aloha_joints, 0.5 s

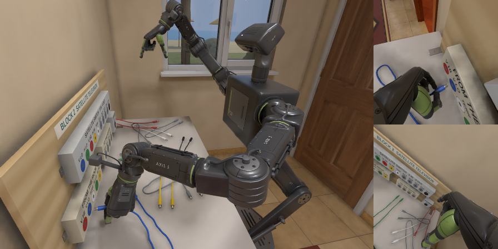R joints 144 53 -95 93 -79 97 -139, 431 -273 457, 0 0 -100, 100 0 0, 72, tips 15 -12 123, 15 105 124, 6 44 75, -10 40 66, -21 39 60. L joints 86 43 -93 85 65 -72 152, 625 242 66, 48 -47 -74, -3 -85 53, 2, tips 18 -34 107, 18 -57 109, 7 -45 62, -10 -43 56, -22 -42 51. Torso joints 375. Base. Camera 478 693 574, -20 -87 -45, -98 21 3
[1.498, 0.757, -1.631, 1.486, 1.130, -1.252, 2.652, 0.02, 0.018, -0.034, 0.107, 0.018, -0.057, 0.109, 0.007, -0.045, 0.062, -0.010, -0.043, 0.056, -0.022, -0.042, 0.051, 2.510, 0.926, -1.664, 1.629, -1.386, 1.701, -2.433, 0.75, 0.015, -0.012, 0.123, 0.015, 0.105, 0.124, 0.006, 0.044, 0.075, -0.010, 0.040, 0.066, -0.021, 0.039, 0.060, 0.375, 0.000, 0.000, 0.000]

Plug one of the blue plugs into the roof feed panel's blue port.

[1.495, 0.756, -1.620, 1.426, 1.182, -1.206, 2.436, 0.00, 0.019, -0.043, 0.102, 0.020, -0.048, 0.104, 0.007, -0.045, 0.062, -0.010, -0.043, 0.056, -0.022, -0.042, 0.051, 2.510, 0.926, -1.664, 1.630, -1.386, 1.701, -2.433, 0.75, 0.015, -0.012, 0.123, 0.015, 0.106, 0.124, 0.006, 0.044, 0.075, -0.010, 0.040, 0.066, -0.020, 0.039, 0.060, 0.375, 0.000, 0.000, 0.000]
